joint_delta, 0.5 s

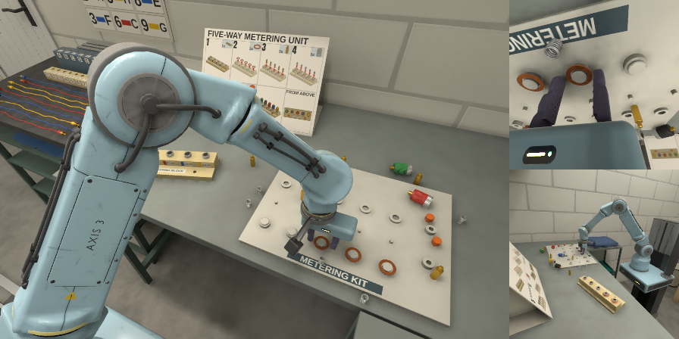R joints 14 36 -25 107 9 49 -64, 478 -259 36, 0 0 -100, 0 100 0, 40. Torso joints 446. Base. Camera 118 -313 599, 63 33 -70, 42 -91 -5

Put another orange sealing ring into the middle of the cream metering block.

R504505503502505491499500 B500500500
